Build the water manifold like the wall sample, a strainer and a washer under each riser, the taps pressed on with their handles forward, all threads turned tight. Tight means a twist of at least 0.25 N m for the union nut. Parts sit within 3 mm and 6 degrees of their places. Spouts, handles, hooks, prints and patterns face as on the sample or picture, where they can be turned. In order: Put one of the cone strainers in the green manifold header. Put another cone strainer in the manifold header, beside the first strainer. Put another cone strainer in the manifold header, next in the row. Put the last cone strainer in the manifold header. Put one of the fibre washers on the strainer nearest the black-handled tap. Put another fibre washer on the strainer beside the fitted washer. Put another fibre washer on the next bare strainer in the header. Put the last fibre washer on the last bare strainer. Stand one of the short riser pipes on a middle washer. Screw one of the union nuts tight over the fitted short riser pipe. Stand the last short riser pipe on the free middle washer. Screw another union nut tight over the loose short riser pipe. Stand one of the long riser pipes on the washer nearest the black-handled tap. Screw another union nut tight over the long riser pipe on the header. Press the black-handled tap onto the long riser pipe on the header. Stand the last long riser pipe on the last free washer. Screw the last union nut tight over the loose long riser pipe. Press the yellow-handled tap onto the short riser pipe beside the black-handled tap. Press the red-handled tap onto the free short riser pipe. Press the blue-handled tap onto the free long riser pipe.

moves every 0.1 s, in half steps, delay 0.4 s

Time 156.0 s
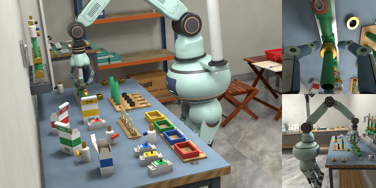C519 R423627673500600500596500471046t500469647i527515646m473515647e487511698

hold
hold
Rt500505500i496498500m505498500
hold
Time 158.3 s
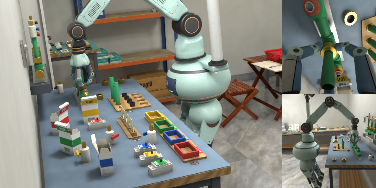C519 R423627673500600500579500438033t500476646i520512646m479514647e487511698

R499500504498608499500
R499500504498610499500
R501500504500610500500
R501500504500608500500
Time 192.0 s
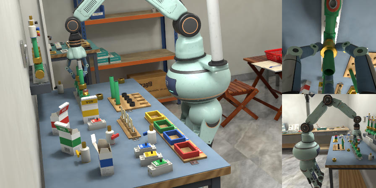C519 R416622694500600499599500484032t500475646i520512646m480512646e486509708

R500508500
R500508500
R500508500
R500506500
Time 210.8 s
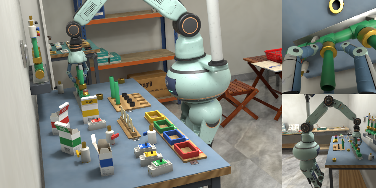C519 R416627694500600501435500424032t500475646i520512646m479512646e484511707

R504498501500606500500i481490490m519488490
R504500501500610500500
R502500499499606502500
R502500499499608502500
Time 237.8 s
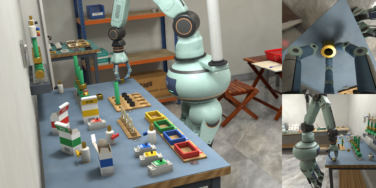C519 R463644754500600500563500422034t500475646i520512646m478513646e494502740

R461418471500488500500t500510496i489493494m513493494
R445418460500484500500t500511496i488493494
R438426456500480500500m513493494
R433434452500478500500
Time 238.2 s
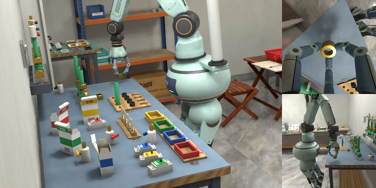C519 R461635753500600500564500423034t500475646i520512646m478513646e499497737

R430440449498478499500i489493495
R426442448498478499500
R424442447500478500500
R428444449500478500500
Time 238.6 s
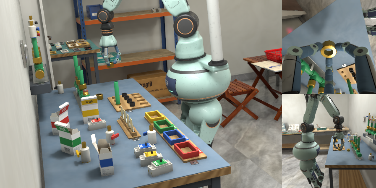C519 R449617744499600500574501433033t500475646i520512645m478513646e507492730

R427442446500476500500
R427442446500476500500
R428444449498478501500
R431452452498480501500
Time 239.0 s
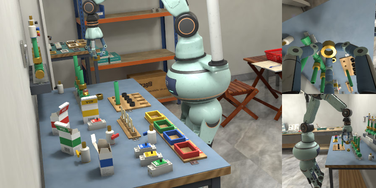C519 R433604732500600500584500446033t500475646i520512646m478513646e505493725

R440466458500482500500
R462496474500488500500
R485518487
R497516497499498502500
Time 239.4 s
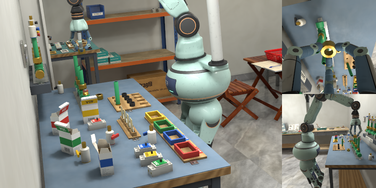C519 R417591720500600500593500462033t500475646i520512646m478513646e498497721

hold
hold
Rm514494494
R500502500
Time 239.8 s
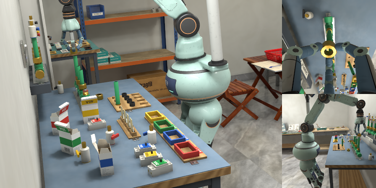C519 R410591715501600500595499469033t500475646i520512646m478513646e492502718

R504512501
R506522502
R504522501
R502520501
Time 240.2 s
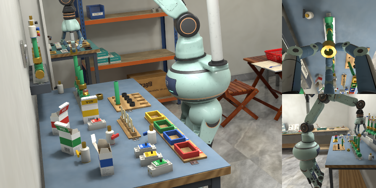C519 R410591715500600500595500470033t500475646i520512646m478513646e492502718

R500518500
R500516500
R500510500
Rm513492494
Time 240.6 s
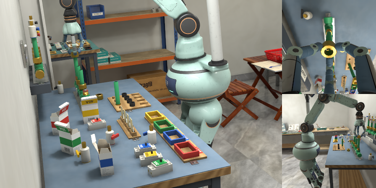C519 R410596715500600500595500470033t500475646i520512646m479514646e492502718

hold
hold
R499498502
R499500504
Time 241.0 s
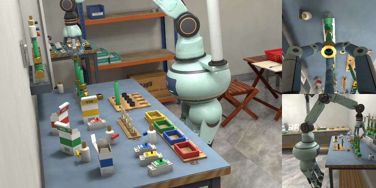C519 R410599715500600500595500470033t500475646i520512646m479514646e491503718

R499502502
R500506500
R500508500
R500510500
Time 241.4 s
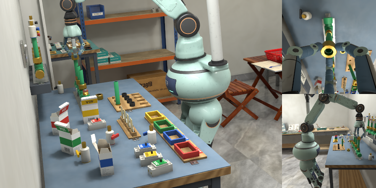C519 R410599716500600500595500470033t500475646i520512646m479513646e491503718

hold
R500502500i488494495m513492494
hold
hold
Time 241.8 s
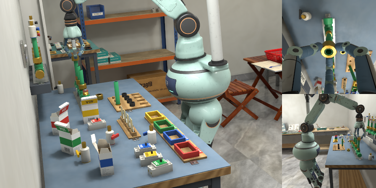C519 R410600716500600500595500470033t500475646i520512646m479513646e490504718

R500512500
R500524500
R500542500
R500554500
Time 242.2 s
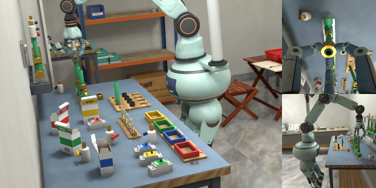C519 R410601716500600500595500470033t500475646i520513646m478513646e490504718

R499560498
R499560498
R500546500
R500528500
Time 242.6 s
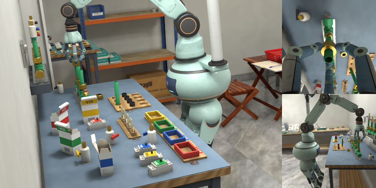C519 R410608716500600500595500469033t500475646i520513646m478513646e488506718

R500512500
R500504500
hold
hold
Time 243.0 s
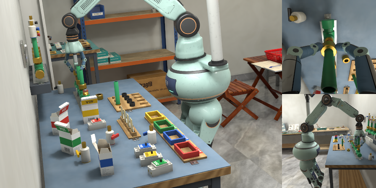C519 R410619716500600500595500469033t500475646i520513646m478513646e483510718

R502500501
R501504502
R501508502
R499510502
R500508500i489492495m514493494
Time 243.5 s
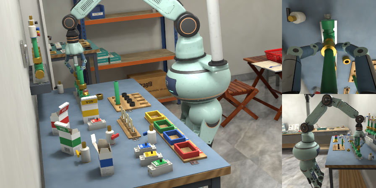C519 R410621716500600500595500469033t500475646i520513646m478513646e483511718

R500508500
R500506500
R500498500
hold
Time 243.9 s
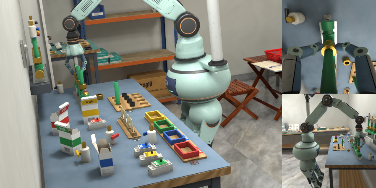C519 R410622716500600500595500469033t500475646i520513646m478513646e482512718

R500500500
hold
hold
hold
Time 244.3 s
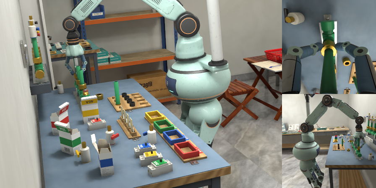C519 R410623716500600500595500469033t500475646i520512646m479513646e482512718

Rt500509497i490494496m512494495
Rt500504499i496498499m505497498
Rt500499500i501500500m499500500
Rt500497500i502501500m497501500
Rm498501500
hold
Rt500499500i502501500
Rt500499500i502501500m499500500
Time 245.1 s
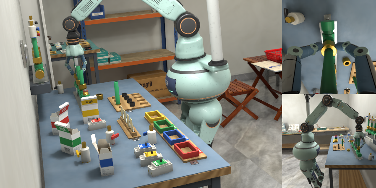C519 R410623716500600500595500469035t500474646i521513647m478514646e482512718

Rt500499500i502501500
hold
Ri501500500m499500500
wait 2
R500504500500502500500t500504500i496498500m503498500
R500506500500504500500
Rt500504500i496498500m503498500
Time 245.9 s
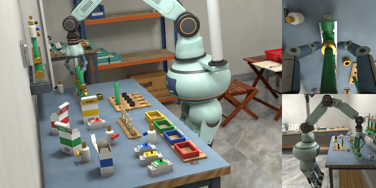C519 R410623716500600500595500469042t500471646i525515646m475515646e482512718

R500504500500506500500t500499500i496498500m501500500
R500504500500532500500t500499500i499499500m499500500
R500504500500560500500t500505498i495497498m505497498
R500504500500584500500t500509497i490495495m510494496
R500504500500600500500t500512496i486493493m515491494
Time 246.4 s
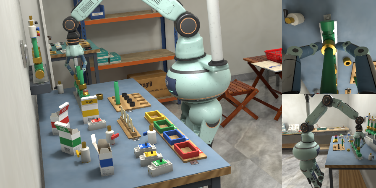C519 R410623716500600500595500468036t500474647i522513647m477513646e482512718

R500506500498606499500
R500506500498608499500t500505499i493497498m507494498
R499510502500606500500t500499500i496499499m503497499
R499510502500604500500t500500501i495498498m505497498
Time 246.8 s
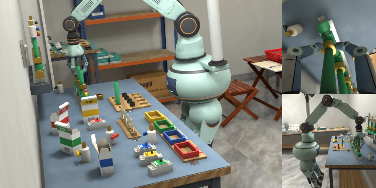C519 R410623716500600500574500433033t500476646i521511646m478514646e482512718

R499510502500604500500t500501500i494497498m506496498
R499510502500606500500t500502499i492497497m507495497
R499510502498606499500t500502499i491496497m508494497
R499510502498606499500t500503499i490495496m509494496
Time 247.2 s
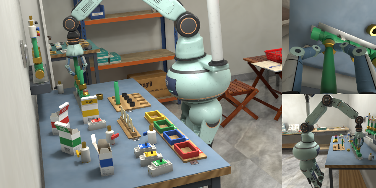C519 R410622716499600500504500400025t500482644i518509645m481512645e482512718

R499510502501606498500t500504499
R499510502501608498500
R501510502500608500500
R501510502500606500500
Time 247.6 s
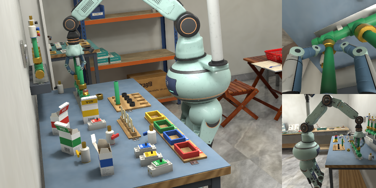C519 R410623716499600500431499427024t500482644i518509645m482512645e482512718

R501510502500604500500
R501510502500606500500
R501510502500608500500
R501508502500606500500
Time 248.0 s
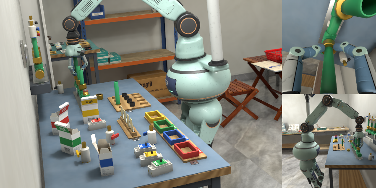C519 R410623716500600500400500499024t500482644i518509645m482512645e482512718

R501508502500606500500
R501508502500608500500
R503508503500608500500
R504508501500606500500
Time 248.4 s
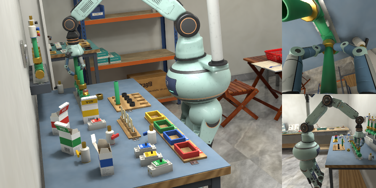C519 R410623716500600500429500570024t500482644i518509645m482512645e482512718

R502508501500606500500
R502508501500606500500
R502508501500606500500
R502508501501604498500
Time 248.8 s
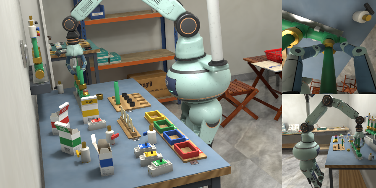C519 R410623716500600500501500600024t500481644i518509645m482511645e482512718

R500508500501594498500
R500508500500576500500
R500508500500544500500
hold
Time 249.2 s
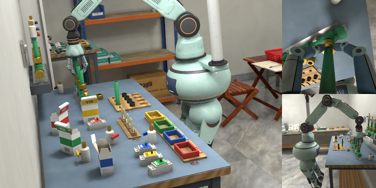C519 R410623716499600500572501569024t500481644i518509645m482511645e482512718

hold
R500504500t500504498
R500500500500492500500t500501499i494498497m505497497
R500500500500466500500t500494501i502502500m499501500
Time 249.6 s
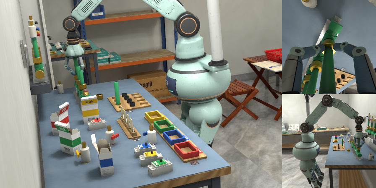C519 R410623716500600500598500522024t500481644i518509645m482511645e482512718

R500500500500436500500t500490503i508505502m494504502
R500500500501412498500t500489503i509505502m493505502
R500500500502400499500m494504502
R501500498500394500500t500498500i503502501
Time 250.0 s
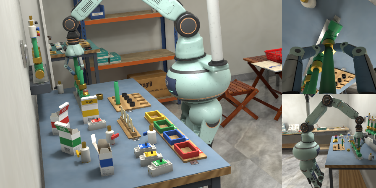C519 R410623716500600500597500523024t500481644i517509645m481510645e482512718

R501500498500392500500m499500500
R499500502500394500500
R499500502500392500500
R500500500500394500500
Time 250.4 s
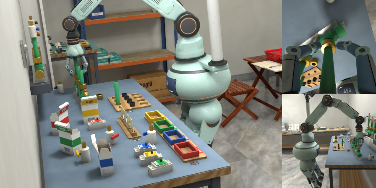C519 R410623716500600500566500575042t500470647i525514646m475514647e482512718

R500502500500394500500
R500502500501392498500
R500500500501394498500
R500500500500392500500
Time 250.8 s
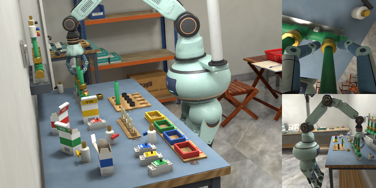C519 R410622716500600500490500599044t500470647i526515647m474514647e482512718

R502500501500394500500
R502500501500394500500
R500500500500392500500
R498500499500392500500
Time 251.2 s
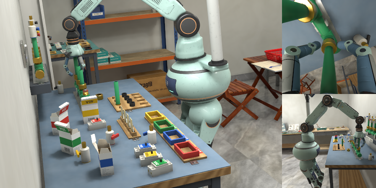C519 R410623716500600500421500561044t500470647i526515647m474514647e482512718

R500500500502392501500
R500500500502394501500
R500500500501394498500
R500502500501392498500
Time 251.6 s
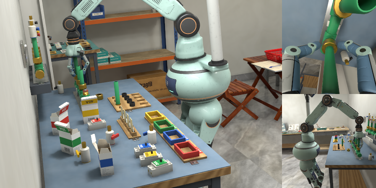C519 R410622716500600500401500485044t500470647i526515647m474514647e482512718

R500502500500392500500
R500500500500394500500
R500498500500392500500
R500500500500392500500
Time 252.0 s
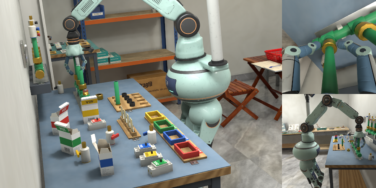C519 R410622716500600500444500417044t500470647i526515647m474514647e482512718

R500500500502394501500
R500500500502392501500
R501500498500394500500
R500500500500408500500
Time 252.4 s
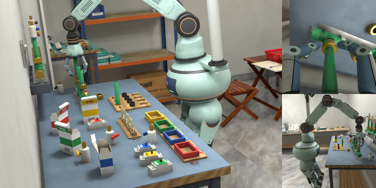C519 R410622716500600500522500402044t500470647i526515647m474514647e482512718

R500500500500424500500
R500500500500456500500
hold
hold
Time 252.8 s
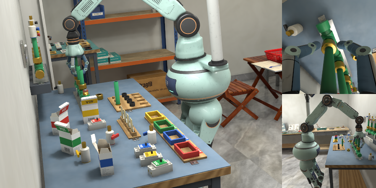C519 R410622716500600500586500448044t500470647i526515647m474514647e482512718

hold
R500504500500502500500t500505500i495497500m505498500
R500508500500504500500
Rt500505500i495497500m505498500
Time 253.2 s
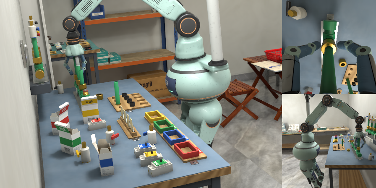C519 R410622716500600500599500483044t500470647i526515647m474514647e482512718

R502504501500506500500t500505500i495497500m500499500
R500506500500532500500t500501499i498499499m501499499
R500506500501562498500t500505498i493497497m507496497
R500504500501588498500t500509496i488494494m513492494
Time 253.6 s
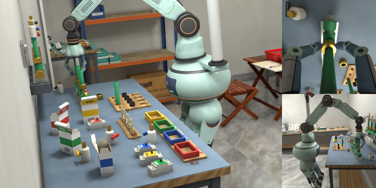C519 R410623716500600500598500481036t500474647i522513647m478513647e482512718

R500504500500604500500t500511495i485493493m515491493
R500506500500608500500t500506498i492497497m507495497
R499508502500608500500t500501500
R499508502500608500500i494498498m506496498
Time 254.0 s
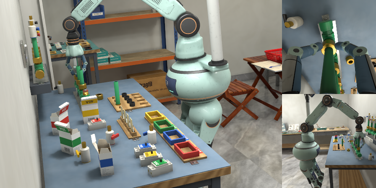C519 R410623716500600500587500451033t500476646i521511647m479513646e482512718

R499508502500608500500t500502499i492497497m507495497
R499508502500608500500t500503499i491496497m509495497
R499508502500610500500t500504499i490495496m510494496
R499508502500610500500
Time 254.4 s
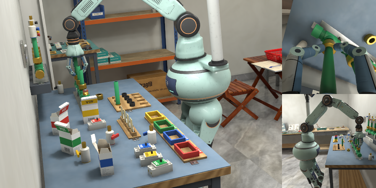C519 R410623716500600500525500403025t500481644i518510645m481511645e482512718

R499508502500608500500t500505498i488494495m511493495
R501508502500610500500
R501508502500608500500
R501508502500608500500
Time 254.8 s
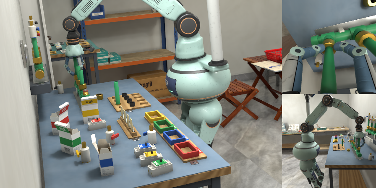C519 R410623716500600500447500415025t500481644i518509645m482511645e482512718

R501508502500608500500
R501508502500610500500
R501508502500610500500
R501508502500608500500
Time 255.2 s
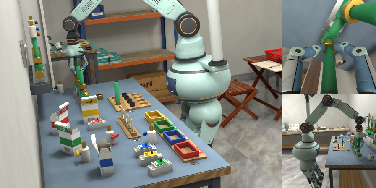C519 R410623716500600500402500480025t500481644i519509645m482511645e482512718

R501508502500610500500
R501506502500610500500
R502506501500610500500
R502506501500610500500
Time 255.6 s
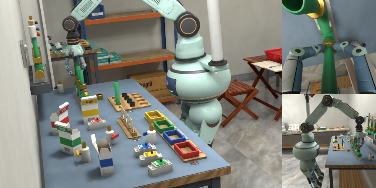C519 R410623716500600500419500558025t500481644i519509645m482511645e482512718

R502506501500610500500
R502506501500610500500
R502506501500608500500
R502506501500608500500
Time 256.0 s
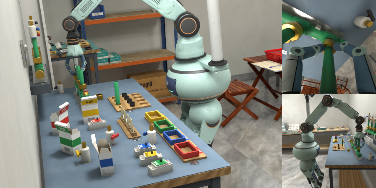C519 R410623716500600500487500599025t500481644i519509646m482511645e482512718

R500506500500606500500
R500506500500596500500
R500506500500578500500
R500506500500546500500
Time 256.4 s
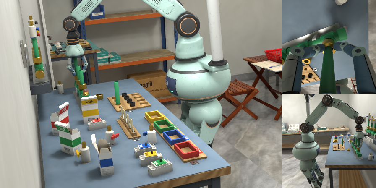C519 R410623716500600500563500577025t500481645i518508646m482511645e482512718

hold
hold
hold
R500502500t500505498i490496495m510495495
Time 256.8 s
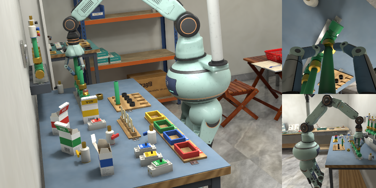C519 R410623716500600500597500524025t500481645i518509645m481510645e482512718

R500498500501492498500t500499500i497500498m503498498
R500498500501466498500t500492502i505505501m496503501
R498498499500436500500t500490502i508506501m493505501
R500498500500414500500t500490502
R500500500500400500500t500496501
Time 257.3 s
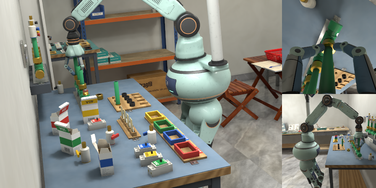C519 R410623716500600500598500522025t500480645i518509645m481510645e482512718

R500500500500392500500t500499500
R500502500500394500500
R500500500500394500500
R500500500501392498500
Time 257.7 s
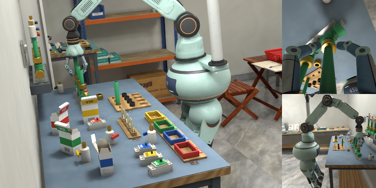C519 R410622716500600500573500568042t500470647i525514646m475514646e482512718

R500500500501394498500
R500502500500392500500
R502500501500394500500
R502500501500392500500
